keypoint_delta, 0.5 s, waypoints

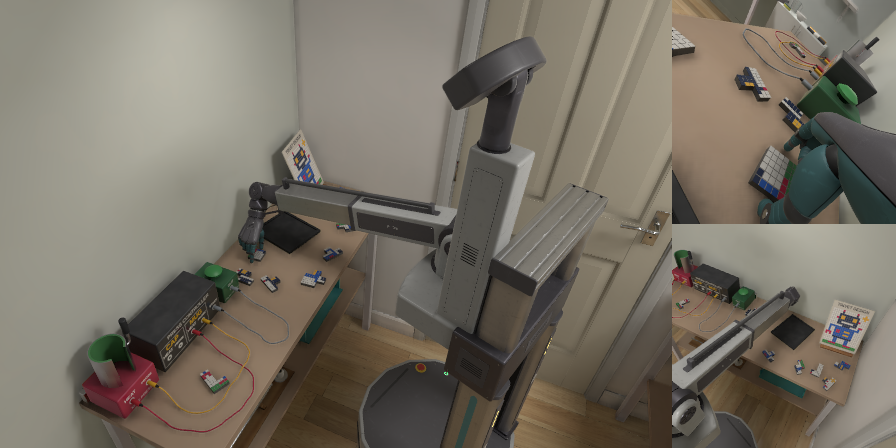R -287 1209 1360, 0 100 -1, -32 -1 -95, 41, tips 15 6 122, 15 89 122, 6 36 87, -9 31 79, -18 32 70. Base. Camera 1227, 0 62 79, 100 -1 0

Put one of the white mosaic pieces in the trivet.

R500503500501500504498500496t501500499i500500500m500500500r500500499l500501500 B500500500
